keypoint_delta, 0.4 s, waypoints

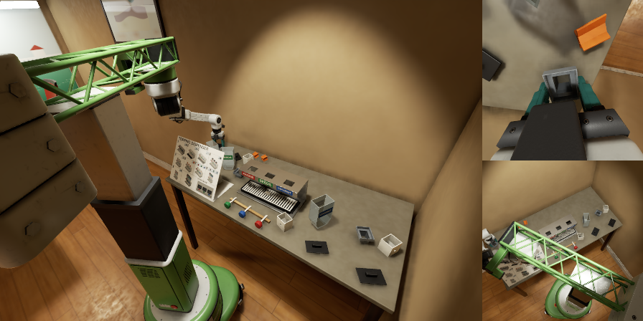R -241 844 1499, 0 100 0, -96 0 28, 57. Base. Camera 890, -4 55 83, 100 8 0

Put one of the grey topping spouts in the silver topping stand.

R507369485494499517508500485 B500500500
